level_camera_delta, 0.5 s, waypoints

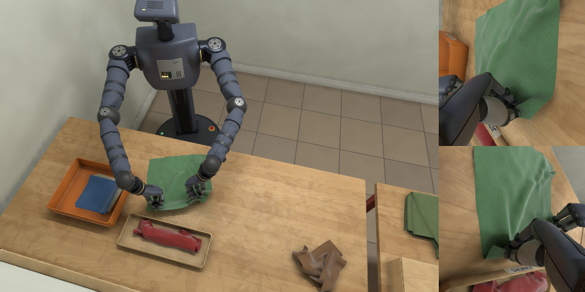R -303 1178 432, 6 85 -52, 67 35 65, 0, tips 15 43 126, 20 54 127, 4 52 127, -13 47 122, -28 49 109. L -107 1178 482, 6 85 -52, 81 -35 -47, 0, tips 15 -35 126, 23 -50 125, 3 -49 127, -12 -45 120, -28 -49 109. Base. Camera 1219, -1 85 53, 100 1 0

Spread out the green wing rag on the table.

R498468516499496502500t502521492i500486496m500493497r500501500l500501500 L500467516501507496500t502481494i497511496m501507497r500500500l500500500 B500500500
